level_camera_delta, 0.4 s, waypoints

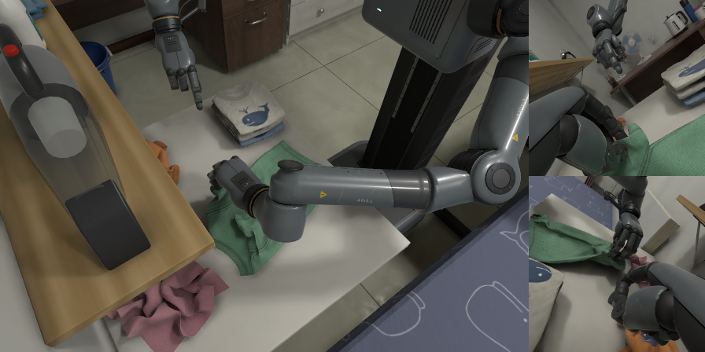R -179 611 682, 3 100 -8, 27 -9 -96, 0, tips 35 78 94, 30 110 121, 6 40 65, -13 37 59. L -75 672 457, -32 87 38, 57 50 -65, 0, tips 17 -42 121, 24 -57 124, 6 -56 123, -13 -53 121. Base. Camera 1496, 0 82 57, 100 0 0

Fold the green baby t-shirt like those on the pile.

R500500500t500500500i500500500m500500500r500500500 L531494474516482516501t500495498i500506498m500501500r500500500
